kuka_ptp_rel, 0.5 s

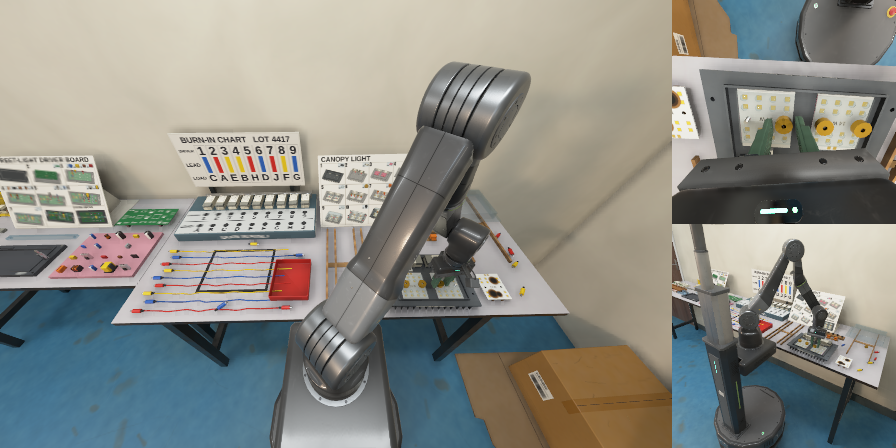R joints 47 40 104 0 35 -55, 293 -342 58, 0 0 -100, -15 99 0, 31. Torso joints 465. Base. Head 0 45. Camera -88 -2 709, 71 0 -71, 0 -100 0

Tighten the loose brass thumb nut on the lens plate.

PTP_REL {A1 -0.02, A2 -0.16, A3 0.15, A4 -0.23, A5 -0.33, A6 -59.71}
